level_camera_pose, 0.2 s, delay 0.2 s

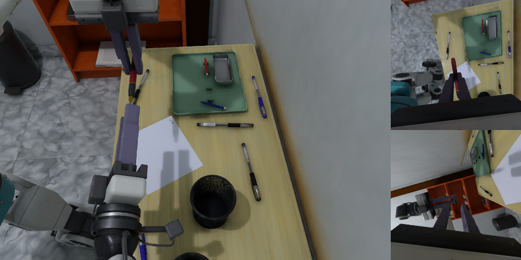R -118 408 281, -4 0 100, -40 92 -2, 32. L -125 400 403, -1 100 1, 100 0 5, 12. Base. Camera 600, 0 85 53, 100 0 0
R470602320496500600460592498032 L469600351499600501600500505012 B500500500

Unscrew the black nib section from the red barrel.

R470602323496500600460592498026 L469600351500600500600500504000
